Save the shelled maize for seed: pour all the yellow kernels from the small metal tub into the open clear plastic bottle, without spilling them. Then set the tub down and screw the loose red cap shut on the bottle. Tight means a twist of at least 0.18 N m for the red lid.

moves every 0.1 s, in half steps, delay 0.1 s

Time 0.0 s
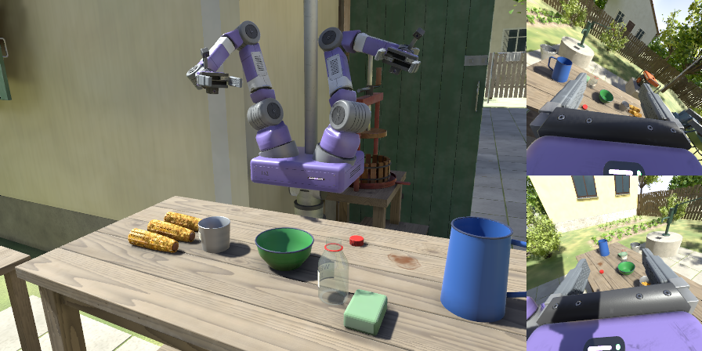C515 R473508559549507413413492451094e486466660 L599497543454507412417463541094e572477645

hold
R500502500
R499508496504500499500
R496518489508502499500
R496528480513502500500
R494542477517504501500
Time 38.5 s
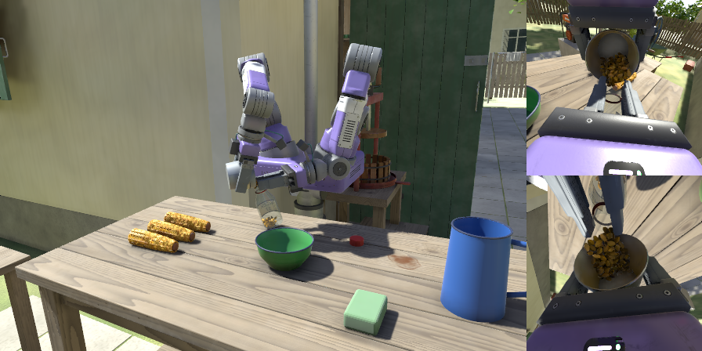C515 R482576506472596506519512403082e495499572 L495576510403514482482500598029e572497532

R501498504446504490500
R499496504446504489500
R499494504446504489500
R501494502449504492500
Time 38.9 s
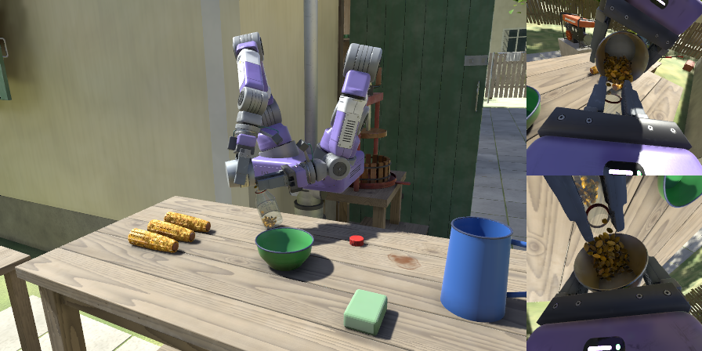C515 R481575507479592468515470406082e491482588 L495576510403514482482500598029e572497531

R503496501453504492500
R506498500457502491500
R505496496458502489500e612506494
R503492491457504491500e608522483
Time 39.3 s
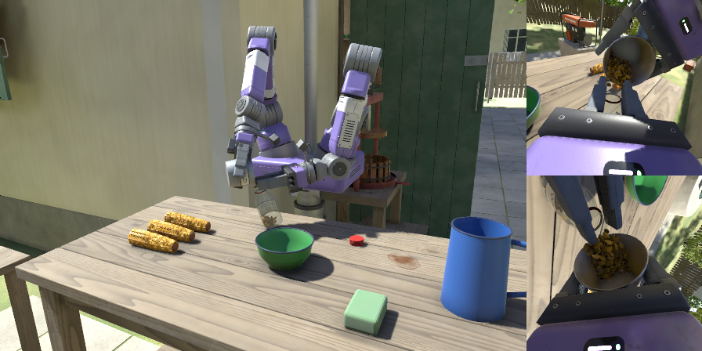C515 R482575507485575436509436424082e509476594 L495576510403514482482500598029e572497532

R500488487451504493500e592536473
R498484488447504492500e575546465
R499484490444504491500
R499484492444504491500
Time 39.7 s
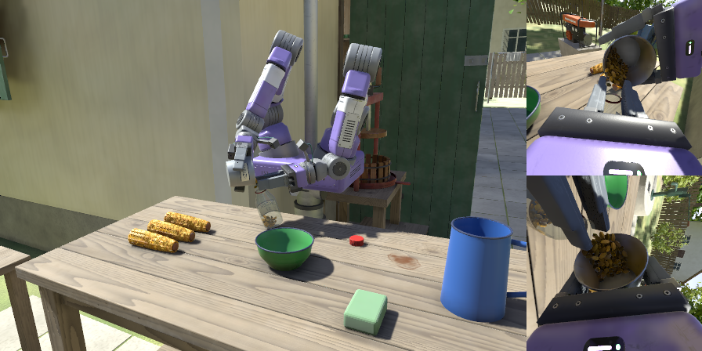C515 R482572505486547413502412453082e525485587 L495576510403514482482500598029e572497531

R500486494444504491500
R498484494444504491500e508568447
R499486498453504492500e504562454
R502488499464502493500e497546467
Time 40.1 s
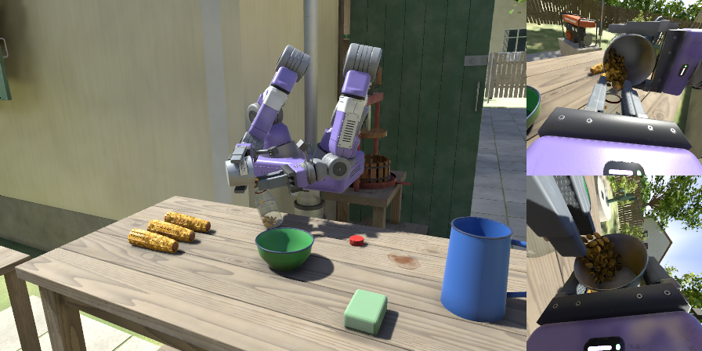C515 R482569504485514402496401486082e527495579 L495577510403514482482500598029e572497531

R502492499480500496500
hold
hold
R500500500500500500500
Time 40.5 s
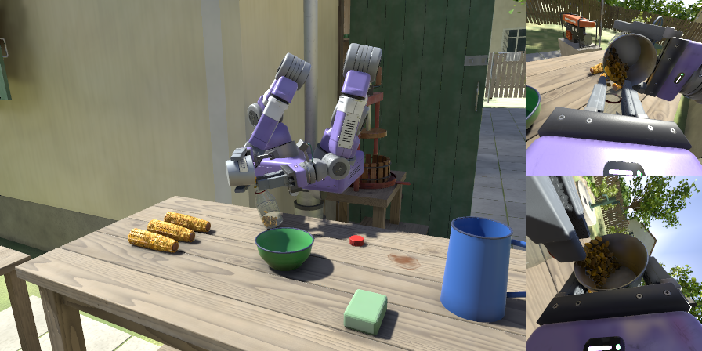C515 R482568504485502401494400499082e527502574 L495576510403514482482500598029e572497532

hold
hold
hold
R501502496511500503500
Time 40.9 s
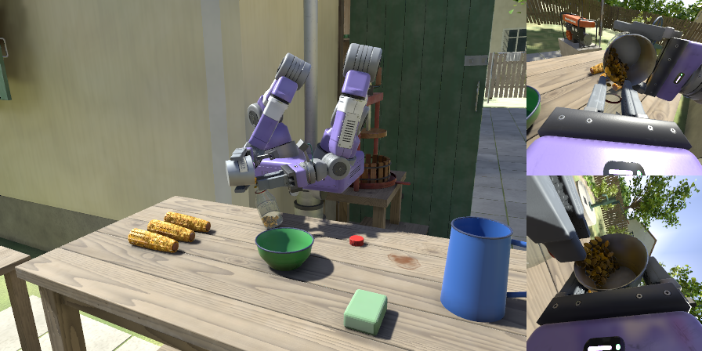C515 R482568504485502401494400499082e527502574 L495576510403514482482500598029e572497532

R501506491527498506500
R504510488540496508500
R504514488549496509500e503444546
R505514490554496510500e499444547
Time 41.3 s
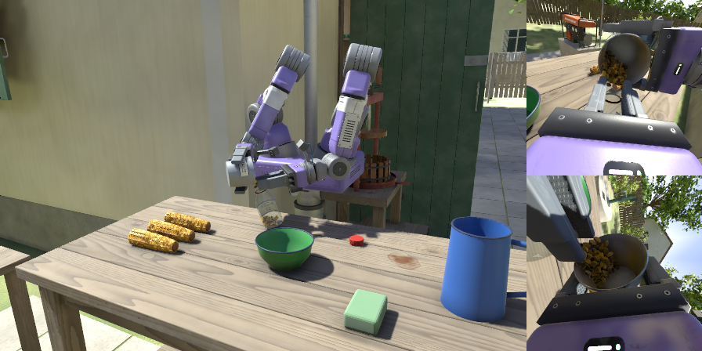C515 R483570502486528405499404471082e527492581 L495576510403514482482500598029e572497532

R506512492556498511500
R504512492556498511500
R500512494554496511500
R499512496554496511500
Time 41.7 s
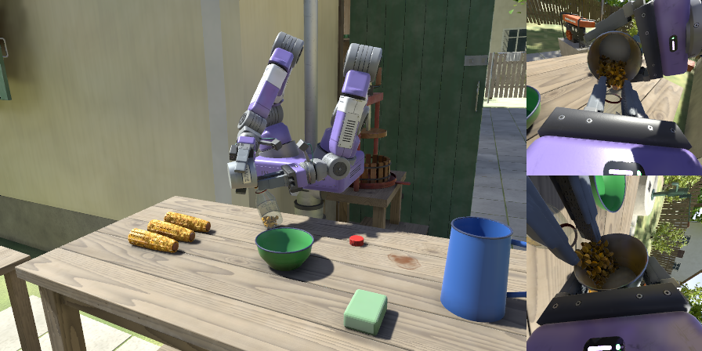C515 R484573500485563424508424435082e519482589 L495576510403514482482500598029e572497531

R497508497552498510500
R494504502550498511500e384498499
R492502509552498512500
R501506515554496511500
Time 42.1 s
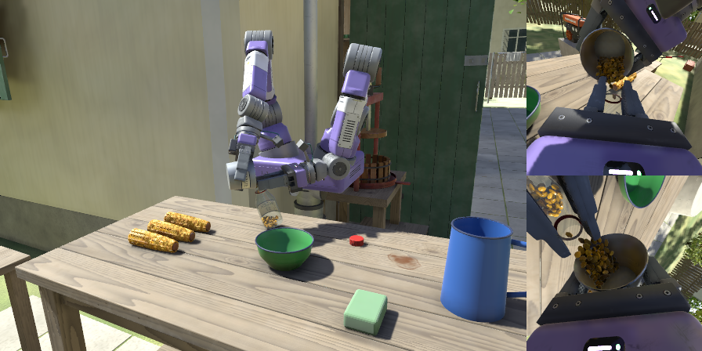C515 R483574500479586453514455412082e497481588 L495576510403514482482500598029e572497532

R501506516556496511500
R500504519556498509500
R497502518556498509500
R497500516554498511500
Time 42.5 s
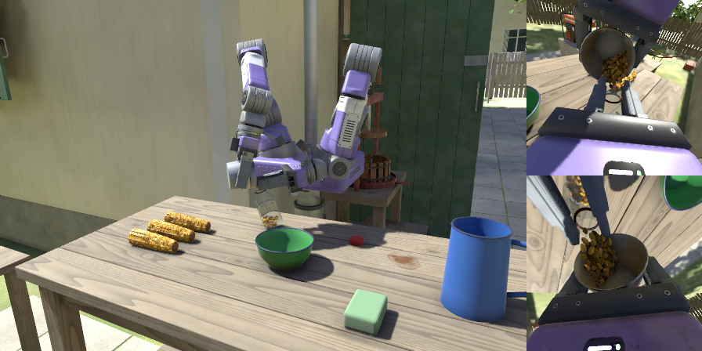C515 R482575503473596491518496402082e495491578 L495576510403514482482500598029e572497532

R498500513554498511500
R497498511547498509500
R497496511534498508500
R498496507509500503500
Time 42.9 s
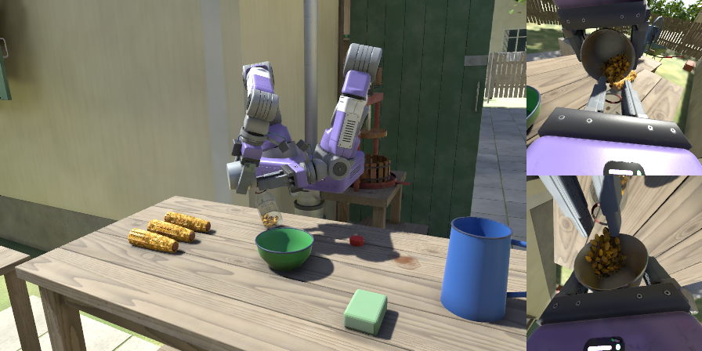C515 R482575506467591523520531407082e500509566 L495577510403514482482500598029e572497532

R499498504485502499500
R499498503465502495500
R501500502453502492500
R501500504448502490500
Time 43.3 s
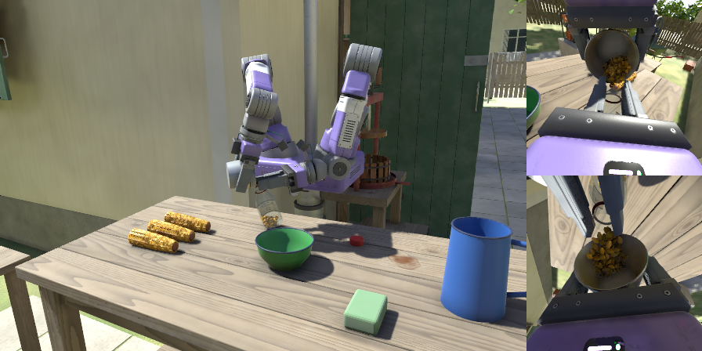C515 R482575506470595503519509402082e497494575 L495576510403514482482500598029e572497532

R501498504446502490500
R501496504444502491500
R499496504444502491500
R501496504448502490500
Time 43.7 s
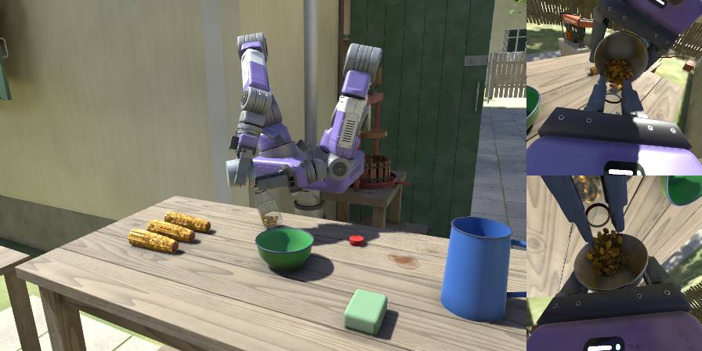C515 R482575507475592469517472405082e495482587 L495576510403514482482500598029e572497532

R503496501454500490500
R504498501459500491500
R506498498459502491500
R504492492455502492500e625528484
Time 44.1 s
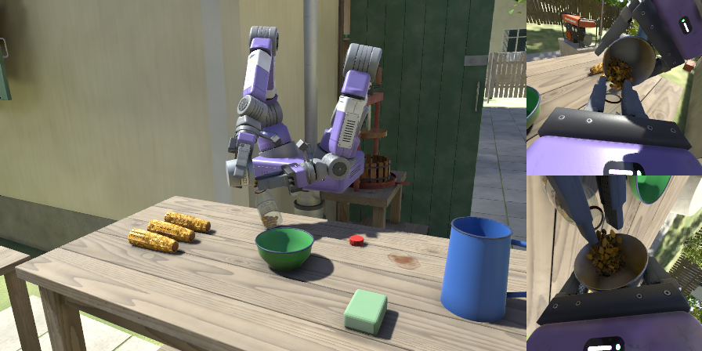C515 R482575507482576437512438422082e511477594 L495576510403514482482500598029e572497532

R500486487451502493500
R497484486447502492500
R499484490444502491500
R501484491442502492500e539564451
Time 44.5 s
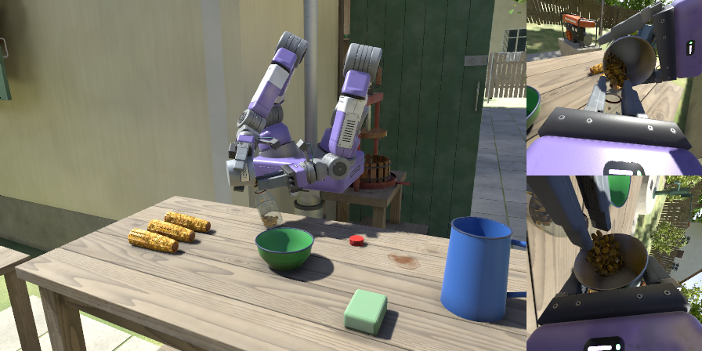C515 R482572505484547413506413451082e529487587 L495576510403514482482500598029e572497532

R499484492442502492500e523568448
R500486494444502489500e508570447
R499488498453502491500
R501488497462500494500
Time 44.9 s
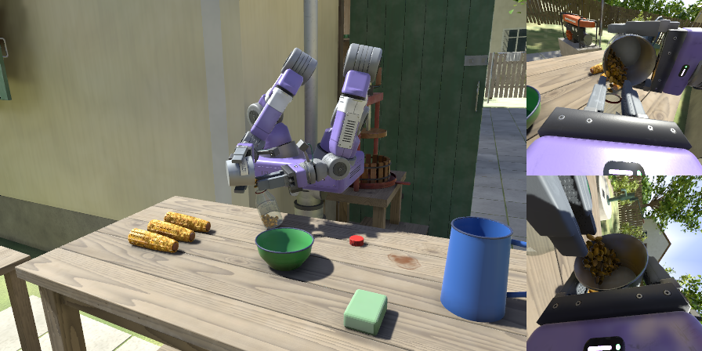C515 R482569504485511402499401489082e532501577 L495576510403514482482500598029e572497532

R502492499476500497500
hold
R500498500497500499500
hold
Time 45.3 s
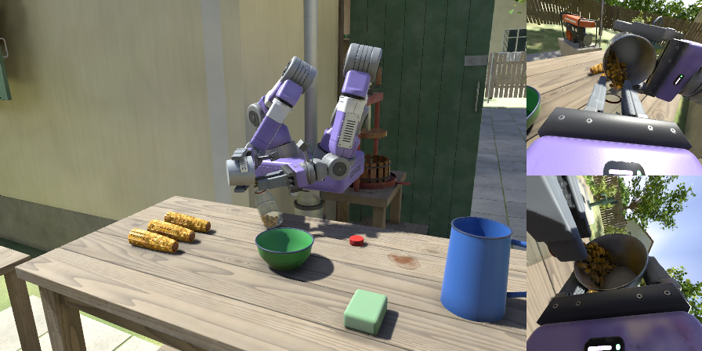C515 R482568504485501401498400500082e531505574 L495576510403514482482500598029e572497532

hold
hold
hold
hold
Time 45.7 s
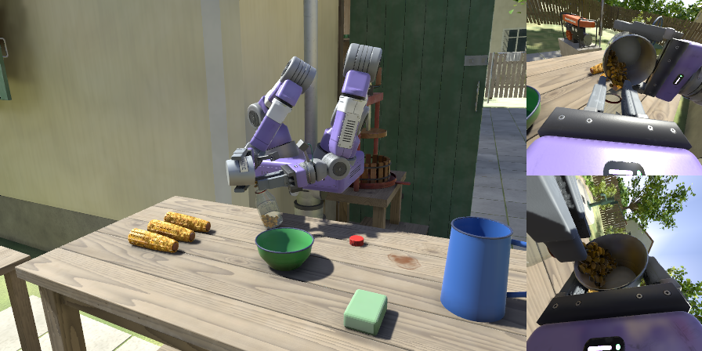C515 R482568504485501401497400500082e531505574 L495576510403514482482500598029e572497532

R503502497513500502500
R504506492527498506500
R505508490541498509500e510452537
R504512488550498511500e509444546
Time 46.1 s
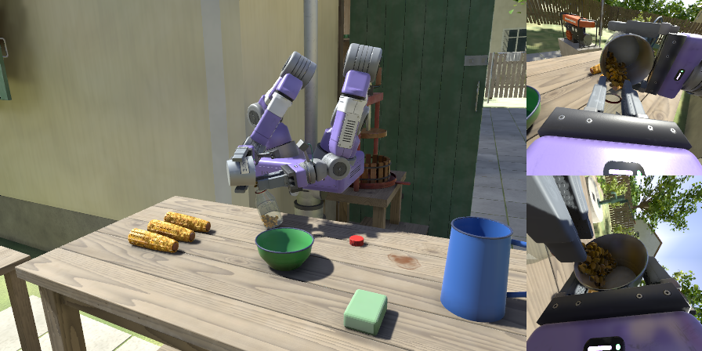C515 R483569503485518403501402482082e532498578 L495576510403514482482500598029e572497531

R504514488554500510500e495442548
R503514491556500511500e478444543
R499512492556498511500e460444537
R500510494554498511500e433448527
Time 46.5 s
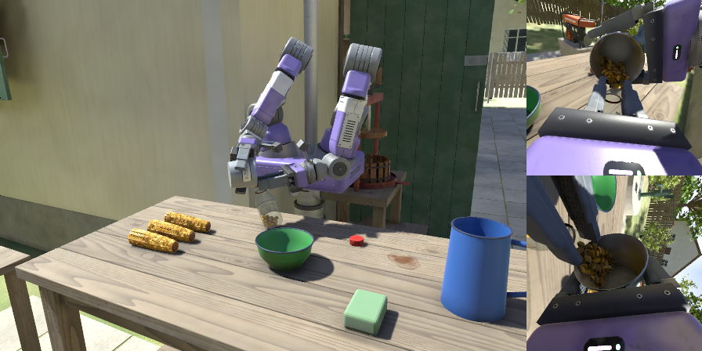C515 R484572500483554418509418444082e528486587 L495576510403514482482500598029e572497532

R499512496554500511500
R497508499552500510500
R492504503550500511500e377488499
R492500509552500512500e407510487
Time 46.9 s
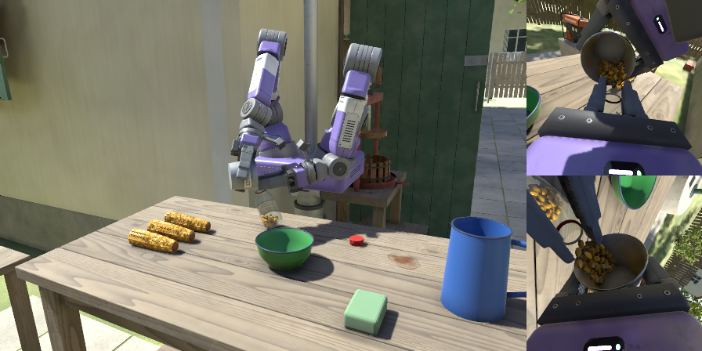C515 R483574499477580444515446417082e504479589 L495576510403514482482500598029e572497532

R499504515554500511500e442526471
R501504516556500511500e472538459
R499506517556500509500e496550449
R499504517556500509500e509560444
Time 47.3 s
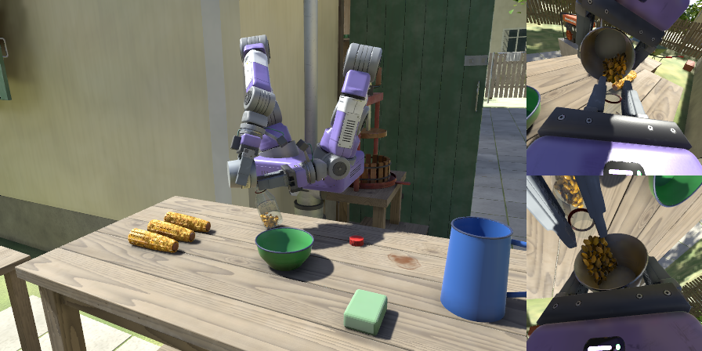C515 R483574502471594481518485403082e497487581 L495576510403514482482500598029e572497532

R497502516554498511500
R497498516554498511500
R498498513547500509500
R499496509534502508500
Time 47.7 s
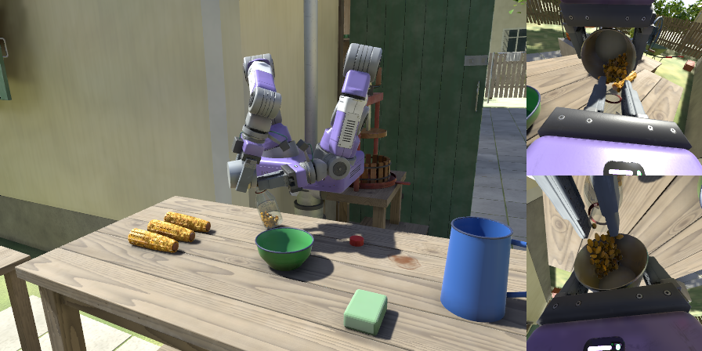C515 R482575505464592517519525405082e500504568 L495576510403514482482500598029e572497532

R498496507510502505500
R497498505485500499500
R499498503464500493500
R501500502451500491500
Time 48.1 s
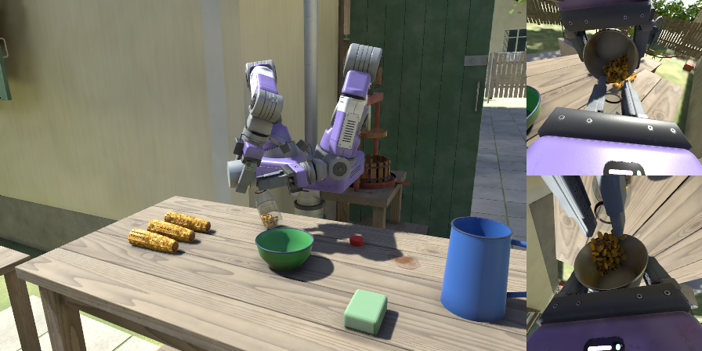C515 R482575506464593511518519403082e500499572 L495576510403514482482500598029e572497531

R501500504444500491500
R502498506444500491500
R501496504446500490500
R501496502446498490500
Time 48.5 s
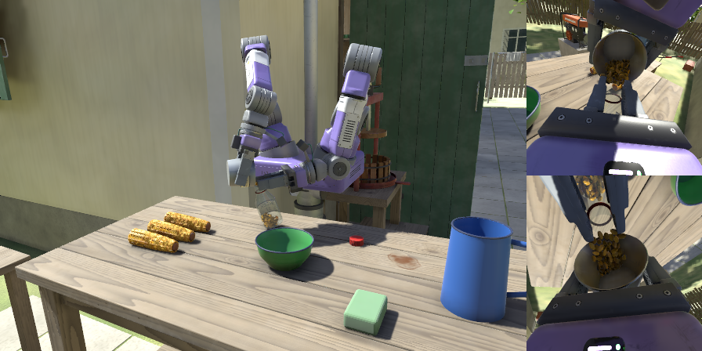C515 R482574507470591472518477404082e497481587 L495576510403514482482500598029e572497531

R501496502450498489500
R503498501454500490500
R504500501457500491500
R507498496457500491500e633522494
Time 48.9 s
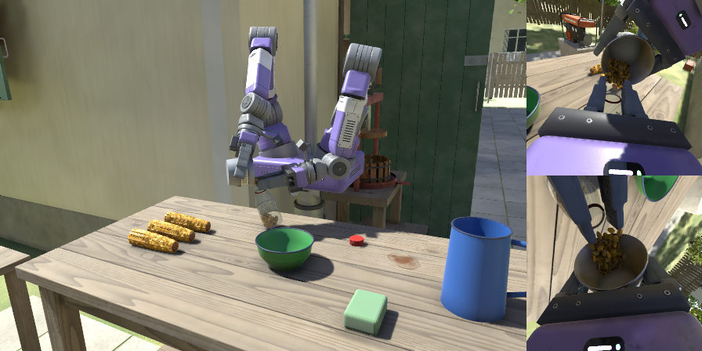C515 R482574508477578442515444419082e511476594 L495576510403514482482500598029e572497531

R505490490453500492500e627544483
R500484487447500492500e605558473
R498482488444500491500e579564465
R501484489444500491500e554568459
